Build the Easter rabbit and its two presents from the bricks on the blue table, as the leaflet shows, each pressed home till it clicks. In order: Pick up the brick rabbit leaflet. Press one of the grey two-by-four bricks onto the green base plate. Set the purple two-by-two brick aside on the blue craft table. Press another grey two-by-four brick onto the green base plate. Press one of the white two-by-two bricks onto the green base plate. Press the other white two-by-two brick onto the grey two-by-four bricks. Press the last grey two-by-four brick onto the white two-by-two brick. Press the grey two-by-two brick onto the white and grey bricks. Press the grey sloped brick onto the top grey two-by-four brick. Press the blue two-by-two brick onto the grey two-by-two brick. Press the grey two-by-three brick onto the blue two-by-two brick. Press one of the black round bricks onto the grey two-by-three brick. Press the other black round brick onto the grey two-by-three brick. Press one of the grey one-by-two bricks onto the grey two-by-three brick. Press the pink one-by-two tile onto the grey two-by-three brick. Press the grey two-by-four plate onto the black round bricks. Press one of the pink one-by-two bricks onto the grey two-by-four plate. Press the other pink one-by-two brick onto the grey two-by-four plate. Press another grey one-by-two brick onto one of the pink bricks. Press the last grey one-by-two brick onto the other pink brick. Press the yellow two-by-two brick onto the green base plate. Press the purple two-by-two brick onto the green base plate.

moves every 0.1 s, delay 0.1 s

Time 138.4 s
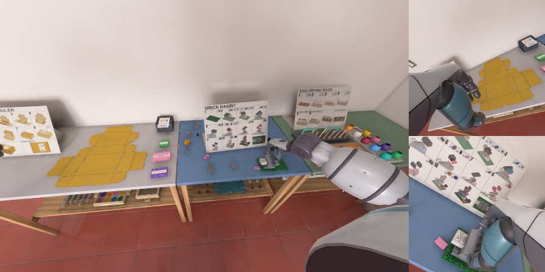C544 R598660371501600500491500600037t521520653i521597654m509556579e664593250 L348580301500600500534500406036t521470654i530414654m505413654e342541163

R502503499
R500504500
R499505500
R500506500
hold
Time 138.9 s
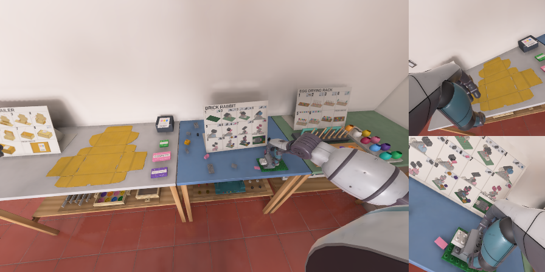C544 R598660371501600500491500600037t520520653i521597654m509556579e664593250 L348580301500600500534500406036t521470654i530414654m505413654e342541164

hold
R501503500t501516498i502485498
R501501500t501500500i500499500
Rt500499500i500501500
R500499500
R500494500t499500500
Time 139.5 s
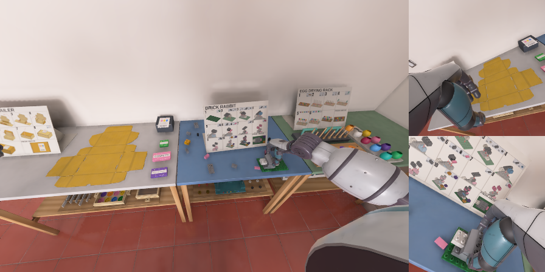C544 R598660371501600500491500600040t521517653i521599654m509556579e664593249 L348580301500600500534500406036t521470654i530414654m505413654e342541163

R501487500t500499500i500501500
R501484497498500500500t500496500i500504500m500500501
R500485491495500499500t501493500i500507500m500499506
R501490483491500499500t501495500i501504500m500500507
R502494477489500499500m500500507
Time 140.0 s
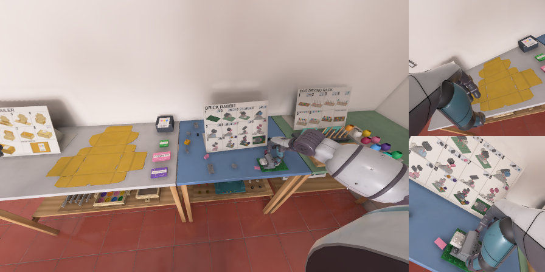C544 R598654368501600496491504600047t521512653i521604654m509555582e666588250 L348580301500600500534500406036t521470654i530414654m505413654e342541163

R502497479490500499500m500500507
R501501485493500499500m500499506
R500504493m500499505
R500508498
R500511500e500499502
